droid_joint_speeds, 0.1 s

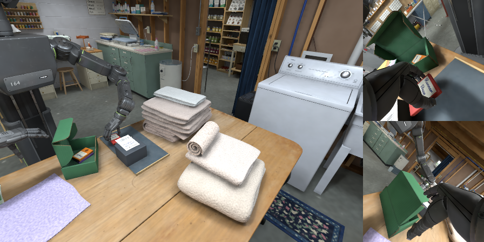R joints 64 73 -85 110 143 -49 -88, 402 -185 221, 0 42 -91, 0 91 42, 81, tips 12 -10 103, 18 88 104, 3 89 105, -10 90 102, -24 88 86. L joints 45 46 -70 90 97 -66 -81, 424 153 63, 0 0 -100, 35 94 0, 51, tips 14 -8 105, 17 -71 106, 3 -70 105, -10 -70 102, -23 -68 92. Torso joints 779. Base. Camera 1129 -383 654, -40 76 -51, 88 48 3

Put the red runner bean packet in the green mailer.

[0.00, 0.00, 0.00, -0.01, 0.00, 0.00, 0.00, 0.00, 0.000, 0.000, 0.000, 0.000, 0.000, 0.000, 0.000, 0.000, 0.000, 0.000, 0.000, 0.000, 0.000, 0.000, 0.000, 0.11, -0.05, 0.01, 0.48, -0.13, 0.09, 0.75, 0.55, 0.000, 0.000, 0.000, 0.000, 0.000, 0.000, 0.000, 0.000, 0.000, 0.000, 0.000, 0.000, 0.000, 0.000, 0.000, 0.000, 0.000, 0.000, 0.00]
